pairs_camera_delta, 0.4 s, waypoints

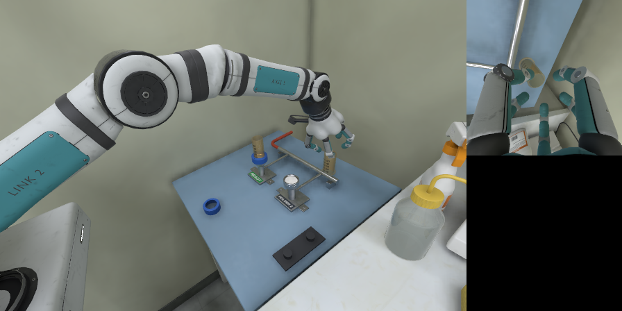R 322 -38 699, 51 53 68, 85 -39 -35, 61, tips 0 -41 146, 35 -11 147, 22 30 147, -22 31 146, -35 -12 146. Base. Camera 538, -17 -81 -56

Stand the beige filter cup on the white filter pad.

position x=+5 y=+28 z=+18 rotation rx=-0.1 ry=+0.3 rz=-0.4 grip=-7 thumb thumb_x=+0 thumb_y=+4 thumb_z=+1 index index_x=-3 index_y=+1 index_z=+0 middle middle_x=-2 middle_y=-3 middle_z=+0 ring ring_x=+2 ring_y=-2 ring_z=+1 little little_x=+3 little_y=+1 little_z=+1
